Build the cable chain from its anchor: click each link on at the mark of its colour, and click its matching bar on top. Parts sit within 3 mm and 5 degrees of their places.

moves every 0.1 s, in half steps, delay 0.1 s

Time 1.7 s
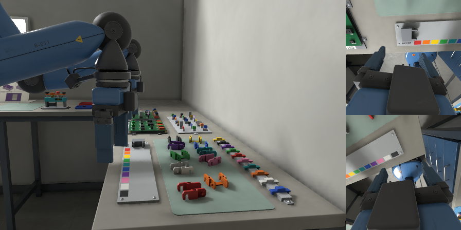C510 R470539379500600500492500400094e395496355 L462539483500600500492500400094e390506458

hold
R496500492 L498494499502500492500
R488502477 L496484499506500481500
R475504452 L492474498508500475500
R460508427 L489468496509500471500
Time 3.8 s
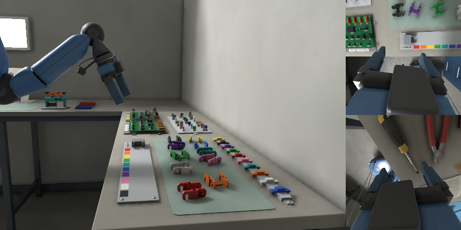C510 R426550295500600501492501400094e358515329 L456524481540591513496516401094e369514452

R495502488
hold
hold
hold
B501501500
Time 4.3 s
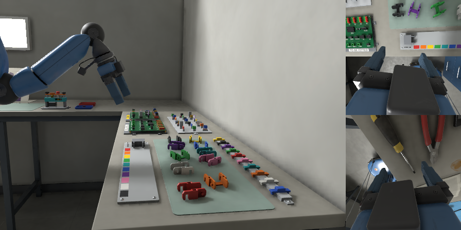C510 R425550292500600500492500400094e357515328 L456524481540591513496516401094e369514452

B504505501
B509511502
L503502503500500500500 B514516503
R504498506 B518521504
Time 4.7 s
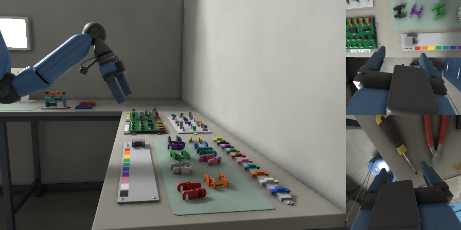C510 R428550295500600500492500400094e360515330 L458523483540591514496517401094e371514454

B521526506
B524530506
B527534506
B530537507
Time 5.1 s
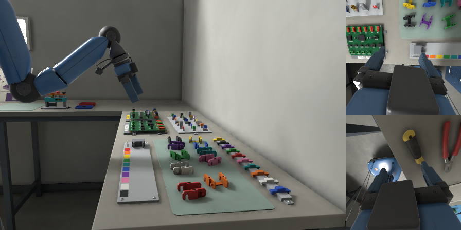C510 R441550309500600500494500400094e371515341 L468524497540591514498517401094e380514465

B533539508
B535541509
B536544509
B537545509
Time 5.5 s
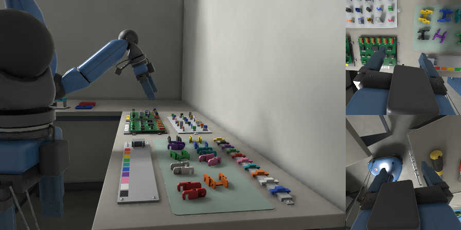C510 R459550328500600500497500400094e387515359 L481523518539591515500517401094e394514482

B537545509
B537545509
B536545509
B535543508
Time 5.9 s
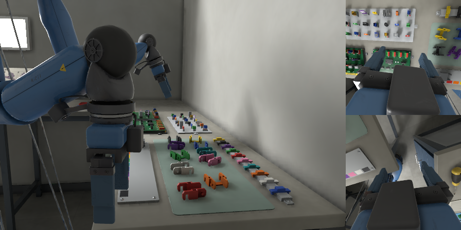C510 R479550352500600500500500400094e406515379 L496524541539591516503516401094e410514503

B533541508
B532538508
B529535507
B526532506
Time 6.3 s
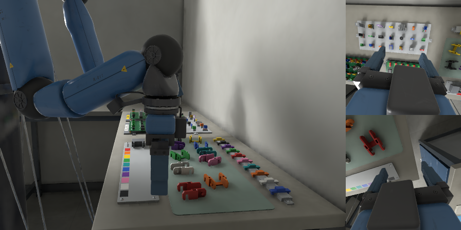C510 R496550372500600500502500400094e423515399 L508524563538591517505516401094e423514523

B523528506
B520523505
B516519504
B512514503
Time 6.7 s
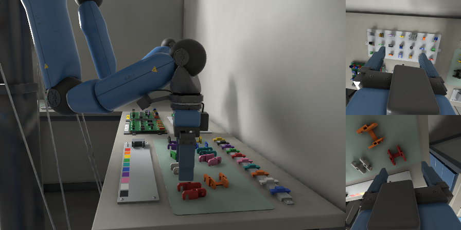C510 R507550386500600500504500400094e434515412 L516524577538591518507516402094e432514536

B507509502
hold
hold
hold
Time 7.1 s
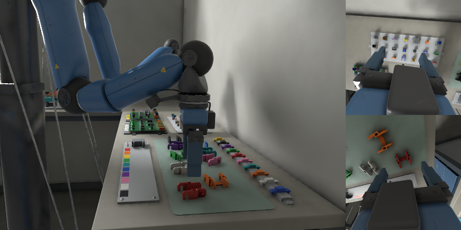C510 R510550390500600500504500400094e438515417 L518524581538591518507516402094e435514541

hold
hold
hold
hold
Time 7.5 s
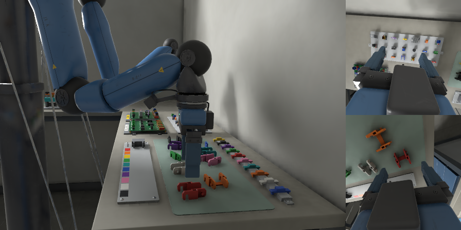C510 R509550389500600500504500400094e438515417 L518523580538591518507517402094e435514541

hold
hold
hold
E500501
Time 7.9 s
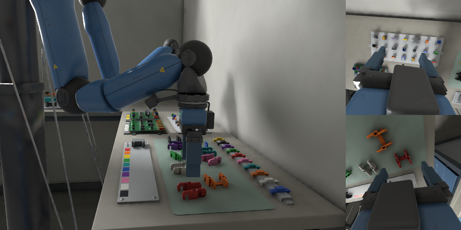C510 R509550390500600500504500400094e438515417 L518524580538591518507516402094e435514541

E500512
E500530
E500542
E500537
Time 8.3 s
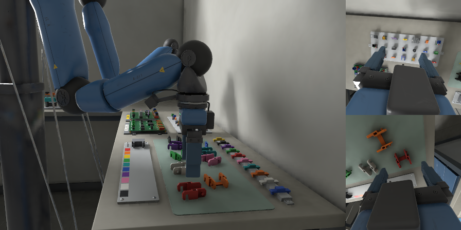C510 R509550390500600500504500400094e438515417 L518524580538591518507516402094e435514541

hold
hold
hold
hold
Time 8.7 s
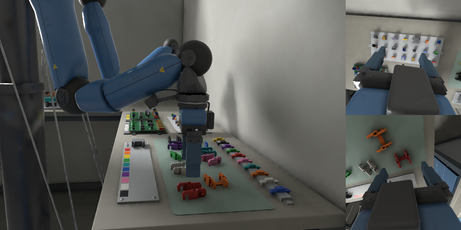C510 R509550390500600500504500400094e438515417 L518524580538591518507516402094e435514541

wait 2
R502508501500492500465
R502520501500482500500
R502530501500474500500
R504532500500470500500
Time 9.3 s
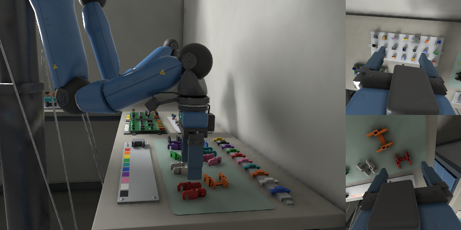C510 R510552390500600500511500401087e438515417 L518524580538591518507516402094e435514541

R504528502500480500500
R502520501
R500510500
R498504499
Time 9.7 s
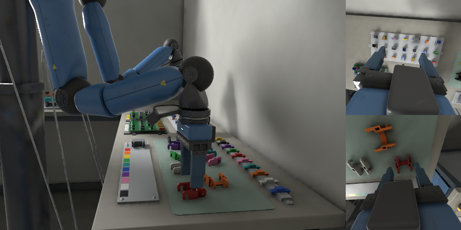C510 R511558390500600500525500403059e437515418 L518524580538591518507516402094e435514541

hold
hold
R492514498
R486528496
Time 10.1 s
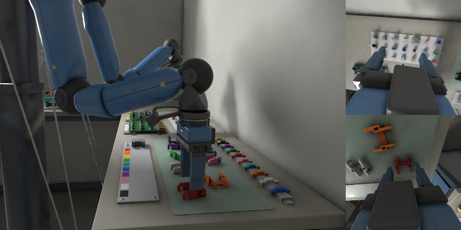C510 R510559390500600500525500403059e437515418 L518524580538591518507516402094e435514541

R491530496
R498524499501500498460
R500514500500500500460
R500504500498500499460
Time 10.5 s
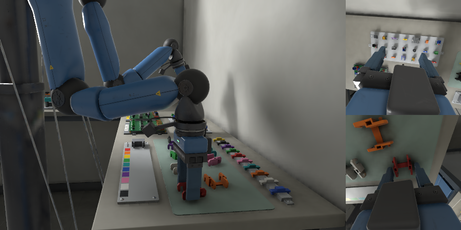C510 R509565389500600500525500403059e435515418 L518523580538591518507516402094e435514541

hold
R499498502500500500500
R500498500500500500460
R500498500500500500490
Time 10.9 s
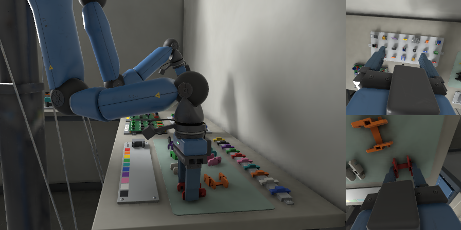C510 R509566389500600500525500403046e434515418 L518524580538591518507516402094e435514541

R500486500500500500490
R499470502500502500490
R493450515500508500500
R482438534500518500500
